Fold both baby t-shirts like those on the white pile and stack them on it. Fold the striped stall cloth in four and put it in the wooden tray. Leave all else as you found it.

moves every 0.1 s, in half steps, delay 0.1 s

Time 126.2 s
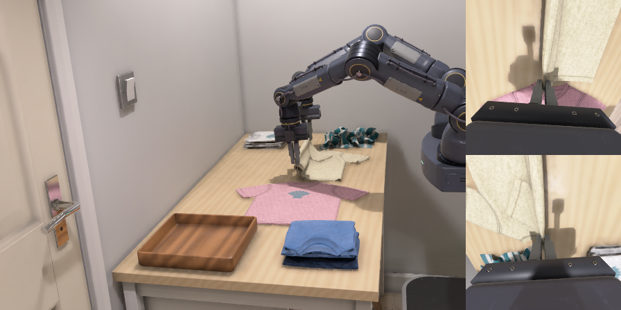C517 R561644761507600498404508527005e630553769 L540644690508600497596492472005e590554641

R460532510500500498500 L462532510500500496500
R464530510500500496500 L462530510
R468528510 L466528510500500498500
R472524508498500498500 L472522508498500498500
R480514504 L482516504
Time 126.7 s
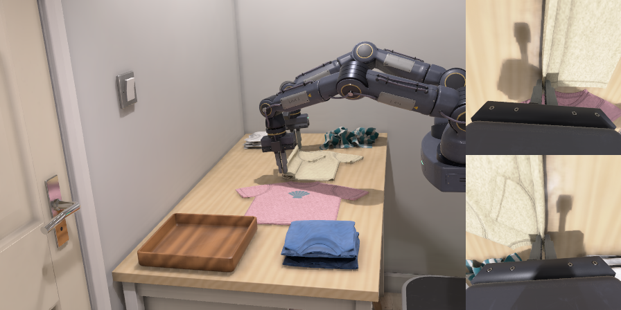C517 R551653764511599497404511527005e620567766 L530653693511599497595488472005e584569649

R490508502 L490508502500500500500
R498502500502500500500 L498502500
hold
hold
L502498500
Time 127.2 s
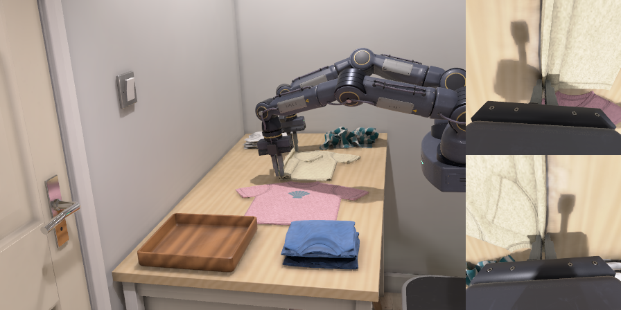C517 R549655764512599497405512527005e617573763 L528655694512599497595488472005e584575652

R502498500500500500503 L502498500500500500503
R500498500 L500498500
R498498500500500502517 L500498500500500500517
R496498502 L498498502500500502500
R494498504500500504526 L494498502500500504519
R490498502502500506500 L490498502502500506500
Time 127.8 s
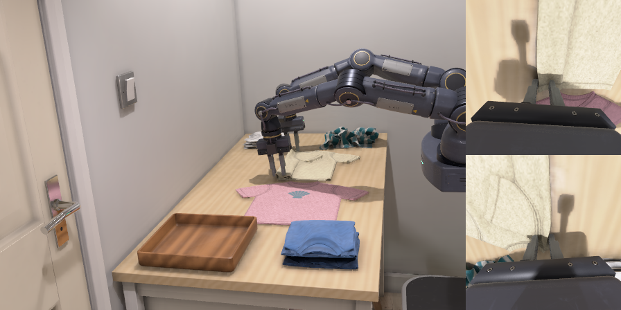C517 R547655765511599497404511527028e617573763 L527655694511599497595488472029e584575653

R488496504502502508500 L488496502504500510500
R486490504504500512500 L486490502504500514500
R488486504504500516500 L488486502504500516500
R494482500 L494482502
R500480500502500504503 L498480500500500504503
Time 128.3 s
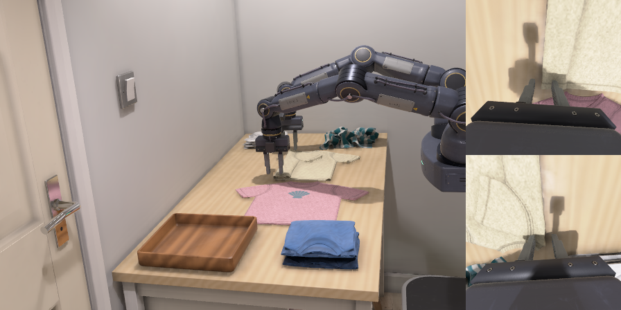C517 R544653766501600499404501528034e618571764 L523653695501600500596499472034e584572651

R500480498 L502480500
R502478500 L502478498
R504478498 L504478498
R504478498 L504478498
R504480498 L504480498
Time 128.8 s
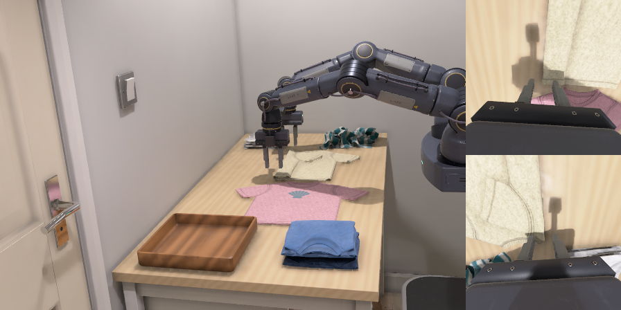C517 R544648766500600500404500528037e619567764 L523647695500600499596500472037e585568651

R502480498 L504482498
R502486498 L504488498
R504492500 L504492500
R504496500
hold
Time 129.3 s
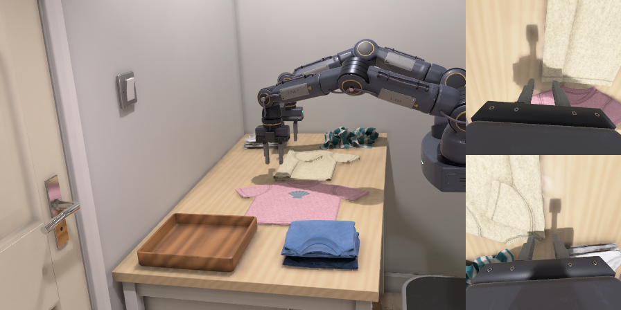C517 R544644766500600500404500528037e620565764 L524644695500600499596500472037e586566651

hold
R508496494 L506496496
R518494490 L512494494
R530488482 L522490492e502484478
R542486476500500500497 L532488490502500500497e504474472
R554486468498500500497 L540486488502498500497
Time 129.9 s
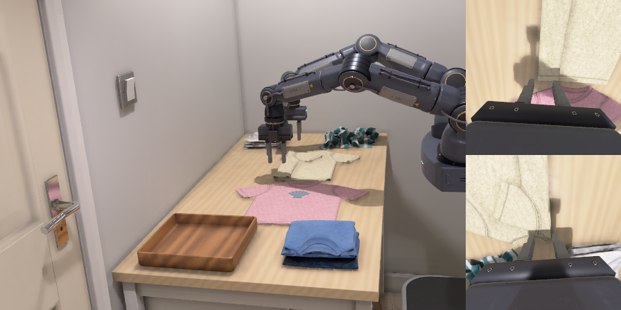C517 R548643763500600500404500528037e623561765 L527643694500600500596500472037e586563648

R562488466 L546488486
R562490466 L546490486
R562494464500500500500 L546492486
R562496466e532466506 L546494486
R564496466e532470506 L548496484
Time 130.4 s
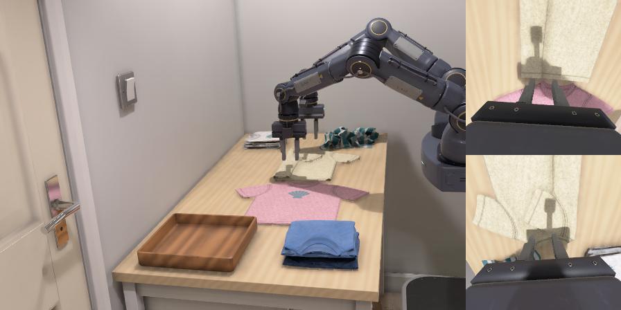C517 R565641754500600500404500528034e633547767 L539640691500600500596500473034e590552640

R562498468 L548500486
R562500466 L546502486
R562506468 L546506486
R562510468 L546510488
R564516470 L548514488
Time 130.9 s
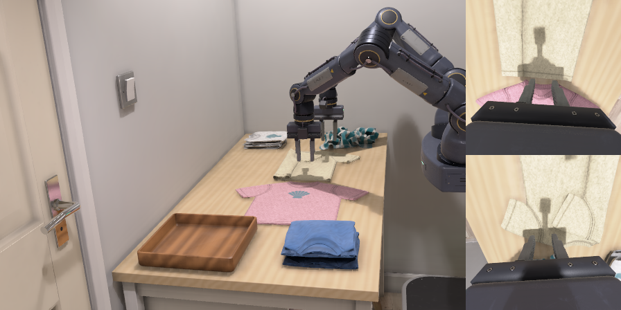C517 R581642745500600500404500528034e641538767 L551642687500600500596500473034e595544635

R562520470 L548518488
R562524470 L548524488
R560526472 L546526488
R556526474 L542526490
R546522478 L534524492
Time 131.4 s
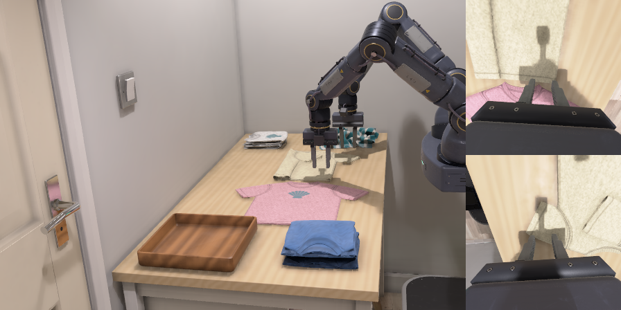C517 R598648737500600500404500528034e645533765 L563648684500600500596500473034e598541633

R532516486 L524518494
R522510492 L516510496
L508504496
R504500498 L504500498
hold
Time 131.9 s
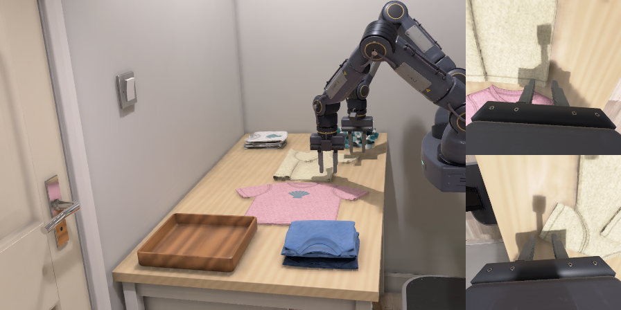C517 R604651734500600500404500528034e645532763 L568652682500600500596500473034e599540633

hold
R500504500 L500502500
R500510500 L500508500
R500516500 L498516500
R500518498 L498520500
R500516500502502500500 L500516500500502500500
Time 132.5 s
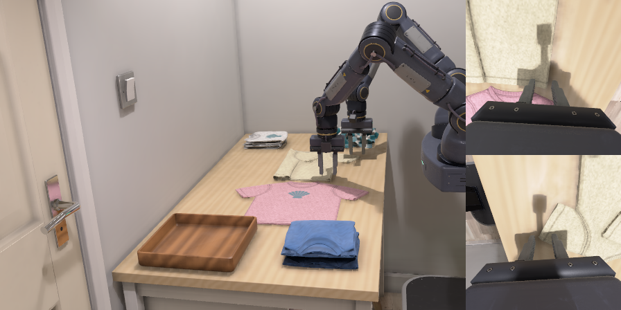C517 R604654734500600499404500528034e643533763 L568654683500600500596500473034e598541634

R500512500 L500510500
R500506498500500500500
L500502500
hold
hold
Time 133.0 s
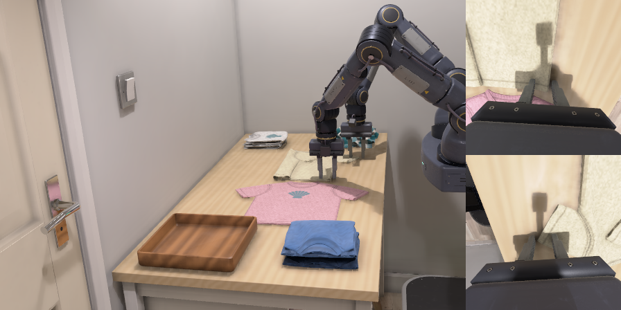C517 R603657734500600500404500528034e641535762 L567657683500600500596500472034e596543634

hold
R502500500 L502500500
R502502500 L502502500
R502504500 L502504500
R502504500 L502504500
R502504500 L502504500
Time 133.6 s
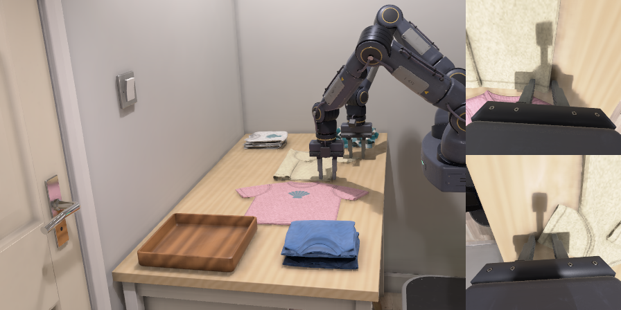C517 R603657734500600500404500528034e641535762 L567657683500600500596500472034e596543635

R502504500 L502504498
hold
R502504500500500500496 L502504500500500500496
R500504500 L500504500
R498504502500500498492 L498504500500500498492
R498504502 L498504500
R500504502500500498492 L500504500500500498490
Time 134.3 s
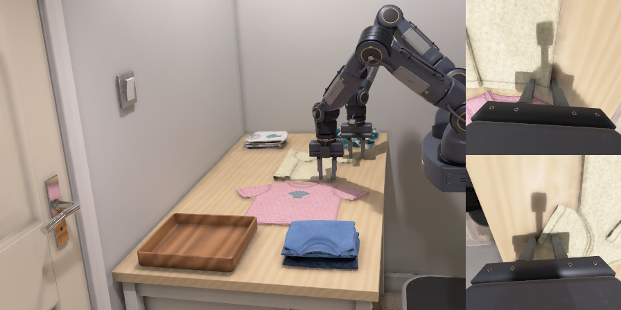C517 R603657734499600500404499528026e640535762 L567658683499600500596501472027e596544635

R500504502 L500504500500500500494
R500504500500500500497 L500504498500500498491
R498504500 L500504500
R500504502500500498496 L498504500498500500494
R498504502 L498504500
